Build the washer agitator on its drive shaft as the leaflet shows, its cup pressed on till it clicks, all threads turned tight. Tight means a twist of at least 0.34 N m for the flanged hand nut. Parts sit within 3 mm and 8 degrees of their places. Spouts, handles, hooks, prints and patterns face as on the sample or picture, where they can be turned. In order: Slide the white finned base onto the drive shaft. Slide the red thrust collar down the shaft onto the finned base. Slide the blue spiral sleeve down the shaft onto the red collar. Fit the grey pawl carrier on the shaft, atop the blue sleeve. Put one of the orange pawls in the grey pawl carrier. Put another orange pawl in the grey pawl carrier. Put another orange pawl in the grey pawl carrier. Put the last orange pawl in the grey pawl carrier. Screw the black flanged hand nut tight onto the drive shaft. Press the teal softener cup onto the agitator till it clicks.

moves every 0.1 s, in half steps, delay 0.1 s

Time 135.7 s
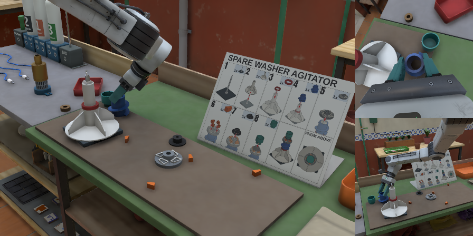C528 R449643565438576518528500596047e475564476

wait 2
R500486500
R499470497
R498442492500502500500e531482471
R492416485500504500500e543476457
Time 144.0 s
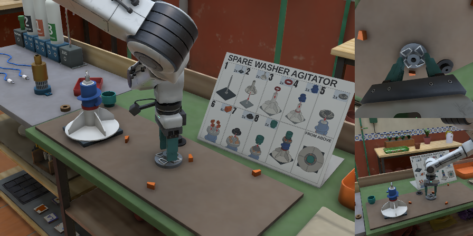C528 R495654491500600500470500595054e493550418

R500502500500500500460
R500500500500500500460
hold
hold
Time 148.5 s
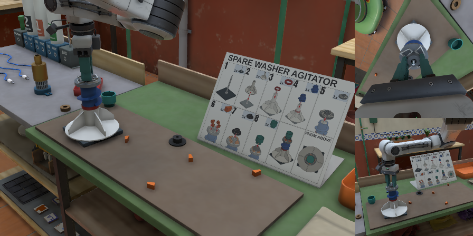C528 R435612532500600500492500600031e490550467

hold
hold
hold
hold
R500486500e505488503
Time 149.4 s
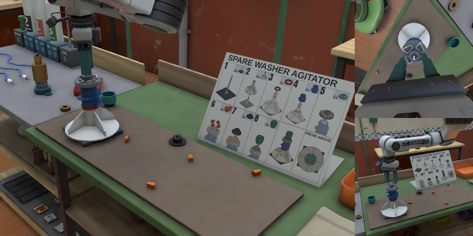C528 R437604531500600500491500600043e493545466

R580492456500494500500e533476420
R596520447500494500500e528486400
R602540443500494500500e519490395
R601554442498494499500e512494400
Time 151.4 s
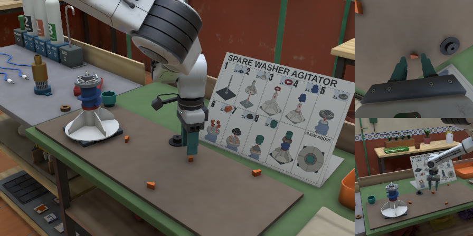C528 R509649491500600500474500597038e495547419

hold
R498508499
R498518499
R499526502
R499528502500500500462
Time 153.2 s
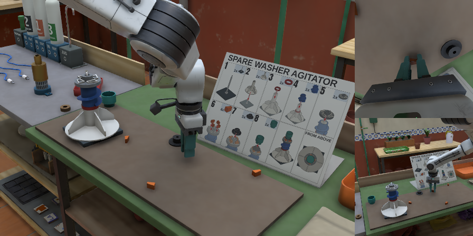C528 R505649493500600500472500596019e495547419

R416426539500486500500e517470516
R408428542500484500500e515476524
R405428542500484500500e512484533
R402430543499486502500e512486545
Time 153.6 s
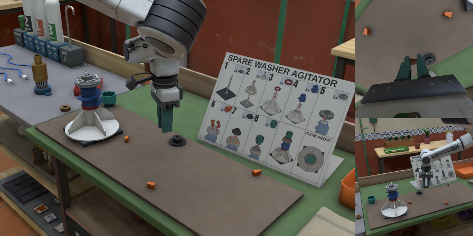C528 R487634501500600501462500593019e498541423

R401432545499486502500e511490551
R402434543500484500500e509490564
R401436545500484500500e506492574
R401436545500486500500e502494582
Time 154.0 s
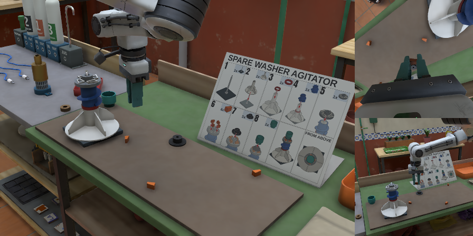C528 R466619510500600500452500588019e500539436

R401438545499486502500e495498590
R399442546499486502500e490496599
R399448546500486500500e483496604
R405460542500486500500e476500601
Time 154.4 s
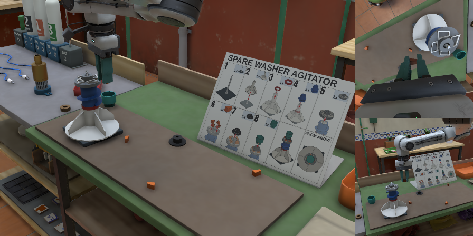C528 R445606520500600500443500582019e498538457

R420478537500488500500e473504585
R446502526500492500500
R470520514500496500500
R489520503
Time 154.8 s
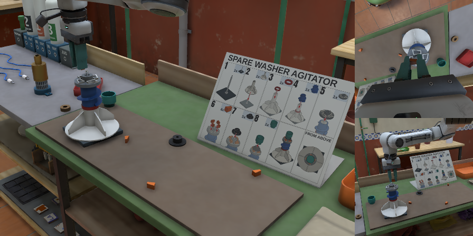C528 R430603527501600500437501578019e493540470

R497510501502498501500
hold
hold
hold
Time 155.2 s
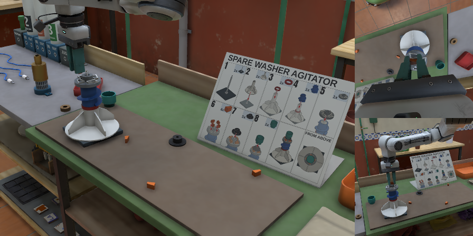C528 R429605528500600500436500577019e493541470

R500512500
R497522501
R497528501500502500500
R500526500
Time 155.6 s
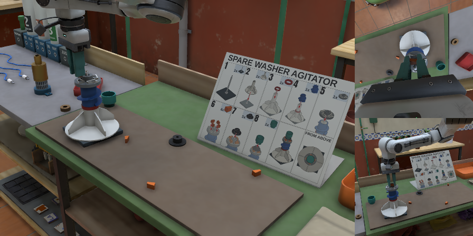C528 R429609528500600500437500577019e492543470

R500522500
R500516500
hold
hold
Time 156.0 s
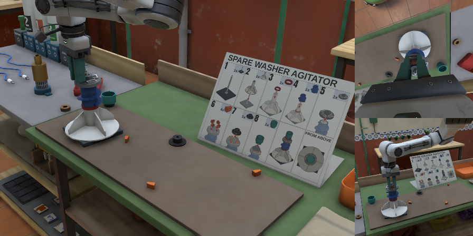C528 R429613528500600500437500578019e491545469

R500502500500500500510
R500502500500500500508
hold
hold
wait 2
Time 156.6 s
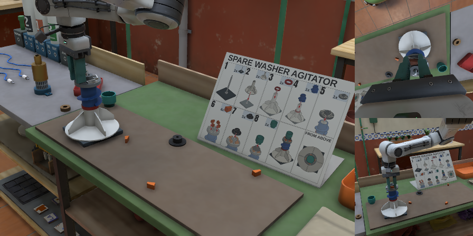C528 R429613528500600500437500578027e491545469

hold
hold
R501486498
R502472496500498500511e507480504
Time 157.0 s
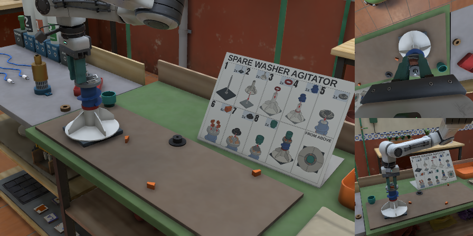C528 R429612528500600500437500577027e491545469

R509462487500496500500e514472494
R520464475500492500500e522470475
R541484449499484502500e532472440
R558510424500480500500
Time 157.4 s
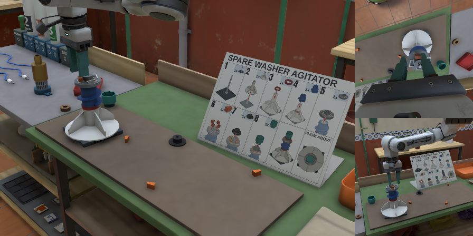C528 R434606522500600500432500573038e496539463

R570530410500478500500
R572540407498474499500e524478382
R572548407498474499500e516472384
R571552409500474500500e508470387
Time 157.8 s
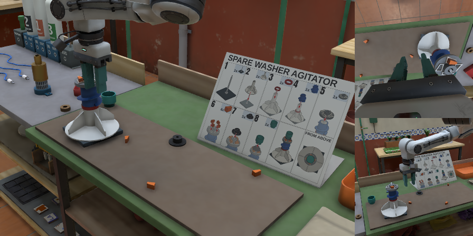C528 R449614502500600500420500559038e502534438

R571554409500474500500e501470392
R570556410500476500500e496468401
R570556410500476500500e486478402
R570558410498474499500e466512385
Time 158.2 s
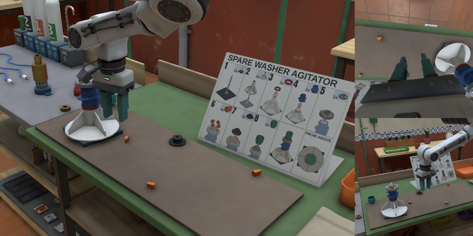C528 R464626483500600501410500543038e500529416

R569560412498474499500e443544372
R566562413500474500500e429554378
R563564420500476500500e426552400
R554562432500478500500e432550428
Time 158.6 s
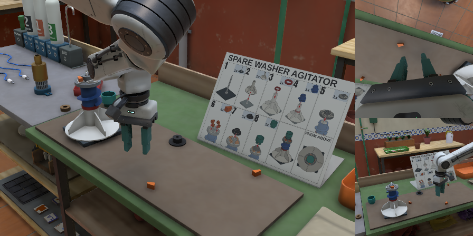C528 R478639465500600500403500526038e487538391

R535554455498482499500e446550458
R517544477500488500500e461544479
R506526494e479530493
R503510499
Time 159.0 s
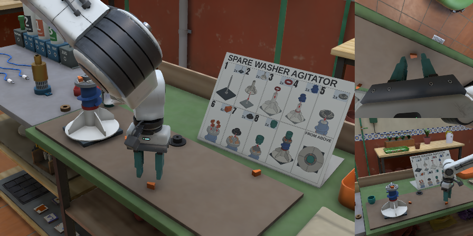C528 R483649458499600500401499517038e478547384

hold
R500500500
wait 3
R500508500
R500516500
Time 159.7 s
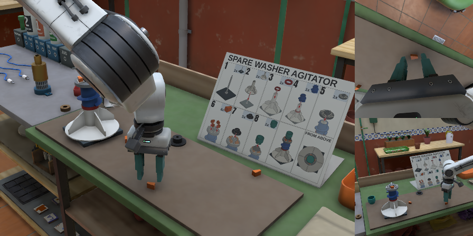C528 R484650458500600500401500517038e478548385

R499524502
R499528502500500500462e482530504
R498526499
R498518499
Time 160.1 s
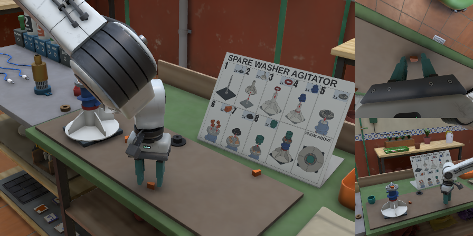C528 R483655458499600500401499517038e475553386

hold
R500502500
hold
hold
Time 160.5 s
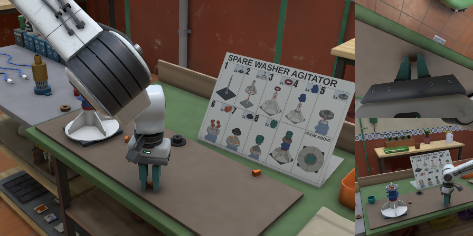C528 R483657458500600500401500517019e475553386

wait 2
R499486502
R497470505500498500500
R485450524500488500500
R468434547500478500500
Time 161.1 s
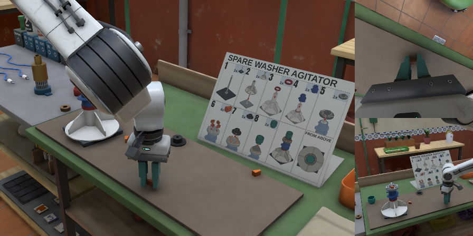C528 R483652459500600500401500516019e477550386

R455426569500472500500
R447424583500468500500
R442426592500468500500
R440428593500468500500
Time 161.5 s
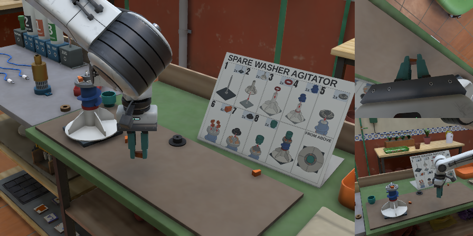C528 R473637475500600500400500494019e486548398

R437430593500466500500
R439432594500466500500
R438434596500466500500
R438434596500468500500
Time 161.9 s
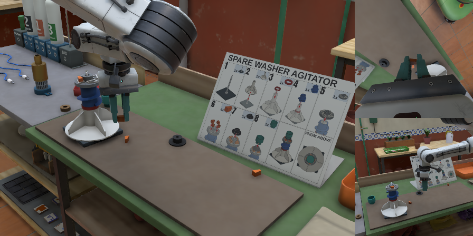C528 R460622495500600500405500470019e495548421

R438436596500468500500
R439438594500468500500e510480634
R442446589500470500500
R448456581502472501500
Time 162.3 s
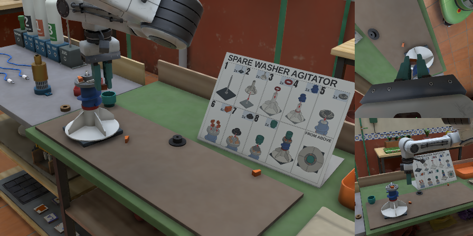C528 R447608515501600500415500448019e497544450

R462480559502480501500
R479500536500488500500
R490508515
hold
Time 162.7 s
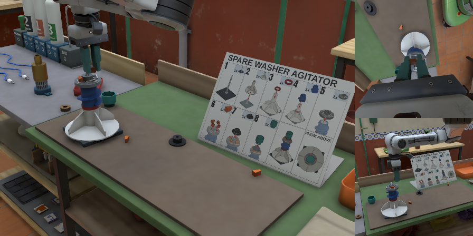C528 R440605526500600500422500437019e495544461

R500502500
hold
hold
hold
R501510498500498500500
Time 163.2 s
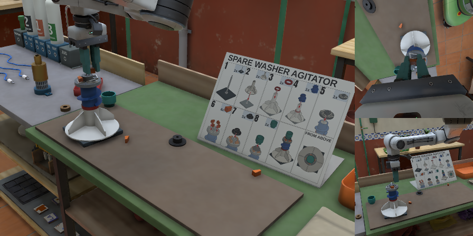C528 R439605527500600500422500437019e495544461

R501522498
R500528500500498500500
R500526500
R500522500
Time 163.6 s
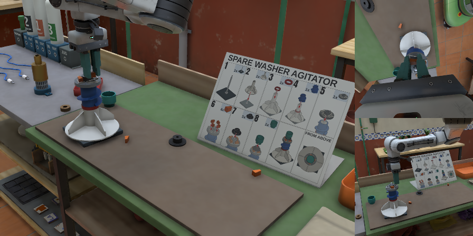C528 R439610526500600500423500436019e494546461

R500514500
R500506500
hold
hold
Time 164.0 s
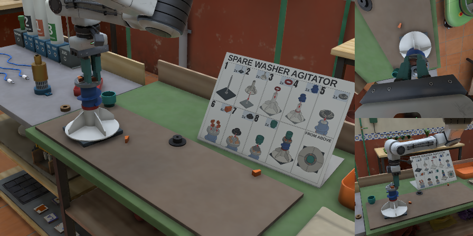C528 R439613527500600500423500436019e493547460

hold
R500502500500500500510
R500502500500500500508
hold
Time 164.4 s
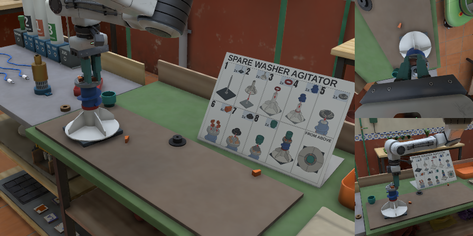C528 R439613527500600500423500436019e494547460

hold
hold
hold
hold
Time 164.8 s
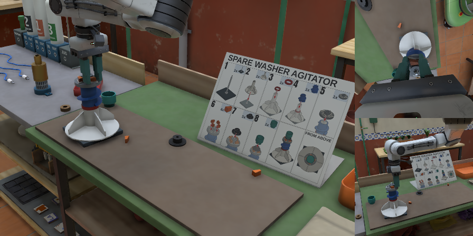C528 R440613527500600500423500436027e493547460

hold
R500486500
R504470497500500500511
R518460491
R539464482500502500500e521468468
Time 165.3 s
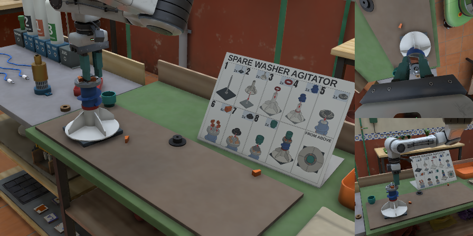C528 R441608526500600500423500436027e495545459

R570482467500504500500e527468437
R596504456500504500500
R610520447500504500500
R615528445500504500500
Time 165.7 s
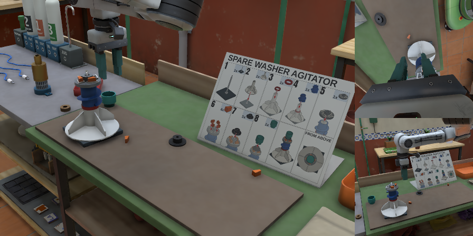C528 R460607517500600500421500438038e500539442

R615534445500504500500
R614536447500504500500
R613538449500504500500e497484433
R612540446500504500500e496484444
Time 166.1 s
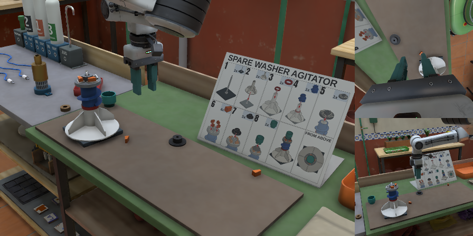C528 R484615506500600500420500440038e500537424

R612542446500504500500
R613542449501504498500
R611542448499504497500
R611542448498506499500
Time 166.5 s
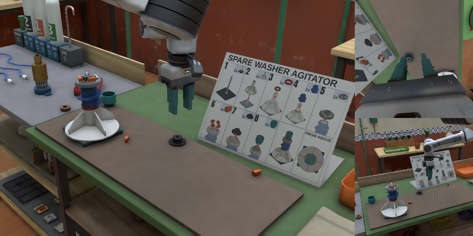C528 R508625494500600500418500443038e498536415

R611544448500506500500e496504491
R610546450e497506501
R609548449501504498500e499512511
R608548451
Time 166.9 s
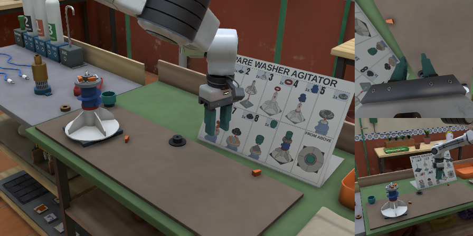C528 R532635483500600500416500446038e498538415

R601552454500504500500
R589552461500504500500
R560548473499504497500
R533540486499502497500
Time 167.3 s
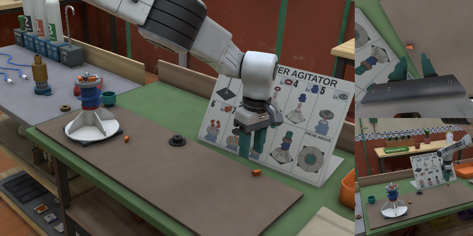C528 R551646475499600500414500448038e497544423

R511526497
hold
R501500503
R500500500
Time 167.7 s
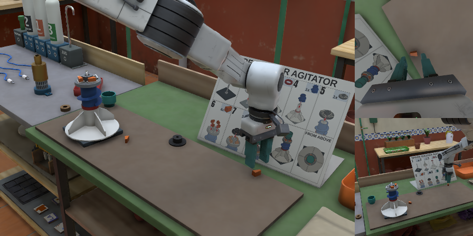C528 R552649474500600500414500448038e496547426

hold
hold
hold
R500508500
R500516500
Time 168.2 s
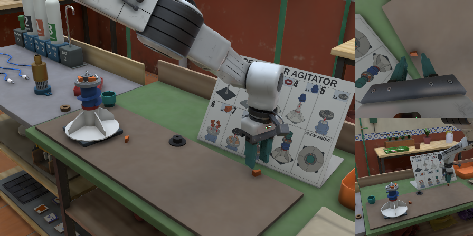C528 R552650474500600500414500448038e496547426

R497524501
R497528501500500500462
R499526502
R500518500e499506515
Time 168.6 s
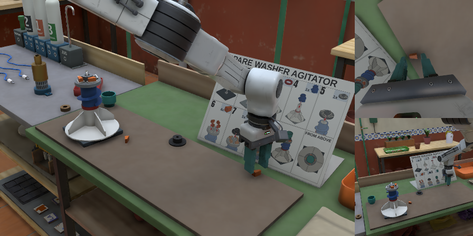C528 R552655474500600500414500448038e495551430

hold
hold
R500500500
hold
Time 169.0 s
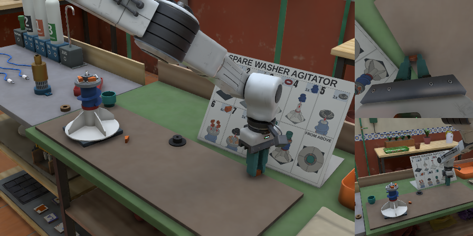C528 R552657474500600500414500448019e495551431

hold
hold
R497488501
R494472503
R473456513
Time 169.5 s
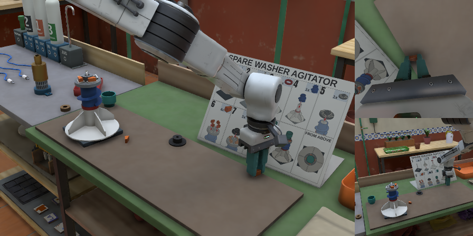C528 R552655474500600500414500448019e495549429

R447446526500498500500
R422442540500496500500e507464449
R407442548e507466461
R396446551501496503500e505472473
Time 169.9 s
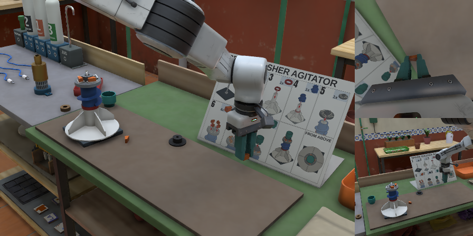C528 R539644481501600500415501447019e497542418

R394448555501496503500
R394448555
R393450556499496502500
R393450557e509490518
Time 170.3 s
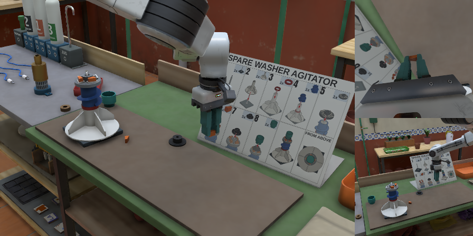C528 R517632492500600500416500445019e497539416

R393452557500496500500e510492528
R394452555500496500500e508498536
R393454557e508502545
R393454557501496503500e507504556
